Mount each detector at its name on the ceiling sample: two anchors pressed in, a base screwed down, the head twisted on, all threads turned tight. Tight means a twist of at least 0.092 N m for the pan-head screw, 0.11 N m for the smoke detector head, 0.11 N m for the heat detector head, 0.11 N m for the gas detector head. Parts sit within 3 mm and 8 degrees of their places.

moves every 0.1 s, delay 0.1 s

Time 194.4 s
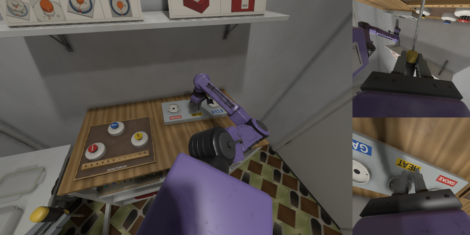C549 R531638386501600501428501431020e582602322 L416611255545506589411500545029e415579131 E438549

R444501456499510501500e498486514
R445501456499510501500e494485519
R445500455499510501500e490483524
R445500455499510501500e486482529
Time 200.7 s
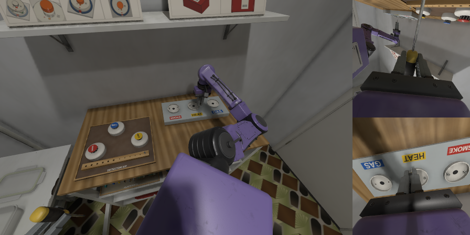C549 R540631397499600499402499479008e580599327 L416611255545506589411500545029e415579131 E438549

R551504542e485502518
R544508536e484503517
R530513524
R517516513
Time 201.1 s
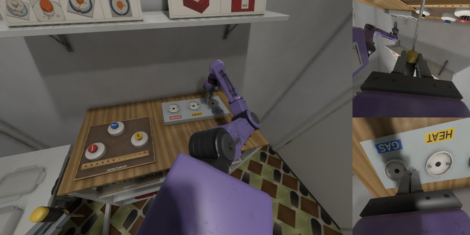C549 R557632411499600499402499480008e575599333 L416611255545506589411500545029e415579130 E438549

R506513504
hold
hold
hold
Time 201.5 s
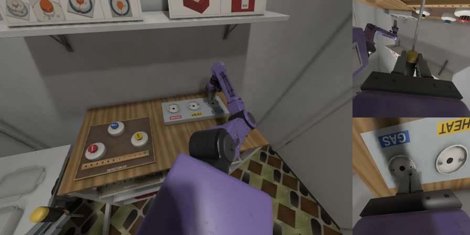C549 R561636414500600500402500480008e573601334 L416611255545506589411500545029e415579131 E438549

hold
R500506500
R499511500
R499514500
R500511500
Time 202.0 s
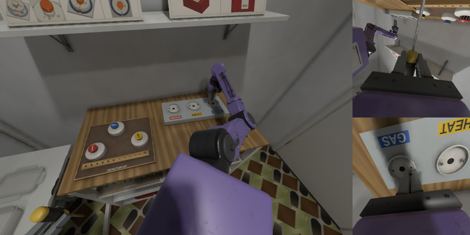C549 R561638414500600500402500480008e573602334 L416611255545506589411500545029e415579131 E438549

R500507500
hold
R501503500500501500500
R501503500
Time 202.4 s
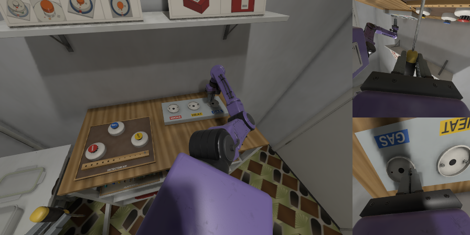C549 R561640415500600500402500480008e573603334 L416611255545506589411500545029e415579131 E438549

hold
hold
R501500500
R501498500
hold
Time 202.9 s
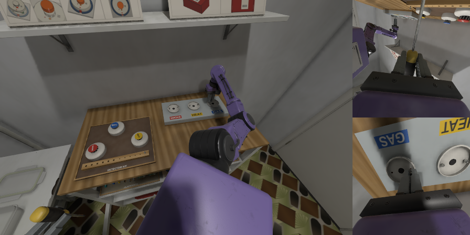C549 R561640415500600500402500481008e573603334 L416611255545506589411500545029e415579131 E438549

hold
R500501499
R500503499e497505500
R500504499e497505500
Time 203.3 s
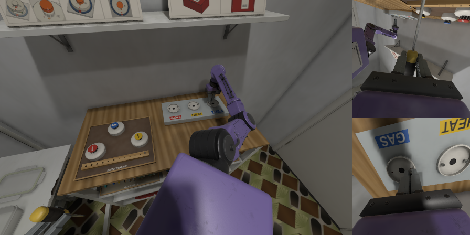C549 R561640415500600500402500481008e573602333 L416611255545506589411500545029e415579131 E438549

R500503500
hold
hold
hold
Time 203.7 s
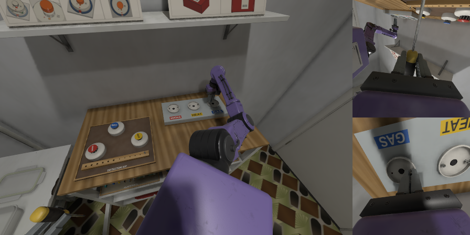C549 R561641414500600500402500481008e573604333 L416611255545506589411500545029e415579131 E438549

R500502500
R500504501
hold
R500504501
hold
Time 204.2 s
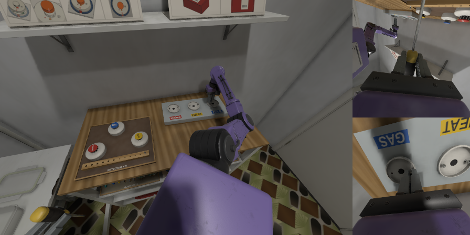C549 R561641415500600500402500481008e573604334 L416611255545506589411500545029e415579131 E438549

hold
R500501500
R500499500
R500498501
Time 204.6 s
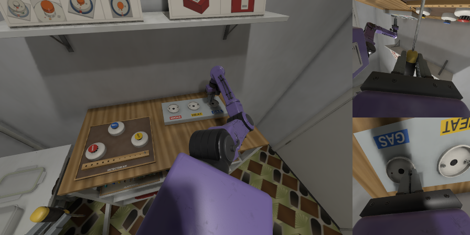C549 R561641415500600500402500481008e573604334 L416611255545506589411500545029e415579131 E438549

hold
R500501501
R500504500
R500505500
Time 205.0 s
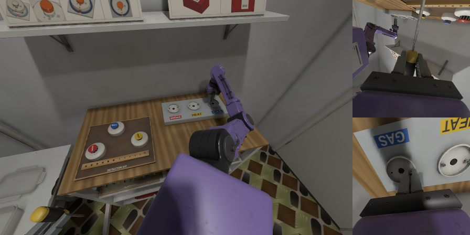C549 R561641415500600500402500481008e573603334 L416611255545506589411500545029e415579131 E438549

hold
hold
hold
hold
R500504500
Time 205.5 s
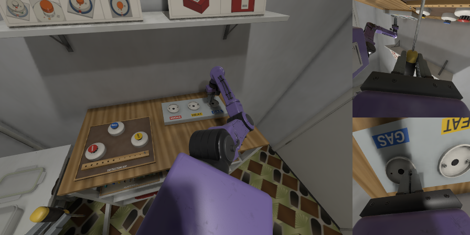C549 R561642415500600500402500481008e573603333 L416611255545506589411500545029e415579131 E438549

R500508500
R500510500
R500508500
hold
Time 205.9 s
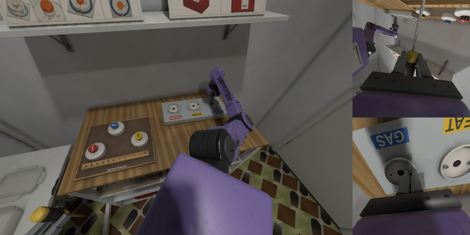C549 R561644415500600500402500481008e572604333 L416611255545506589411500545029e415579131 E438549

R500502500
hold
hold
R500501500500500500512
hold
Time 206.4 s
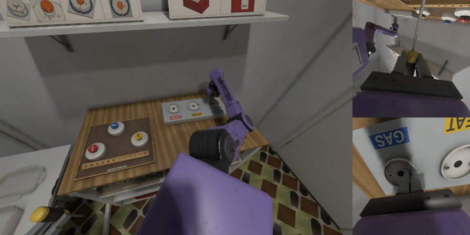C549 R561645415500600500402500481008e572604333 L416611255545506589411500545029e415579131 E438549

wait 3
R500499500
R500496500
R500490500e499499502
R498485499
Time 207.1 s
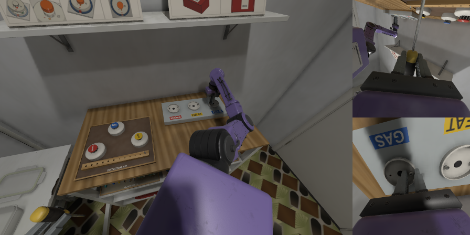C549 R561645415500600500402500481020e572604333 L416611255545506589411500545029e415579131 E438549

R489482492
R477482483500499500500
R463487472e512499487
R453493464e512501485
